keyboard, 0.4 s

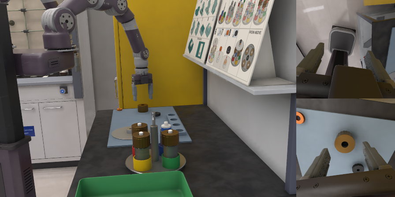R -42 361 1551, 0 100 -2, 93 1 36, 73. L -429 211 1629, 0 100 0, 96 0 -29, 94. Base. Camera 442, -1 23 97, 100 4 0

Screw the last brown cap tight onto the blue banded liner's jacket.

R> a2 f12 s1
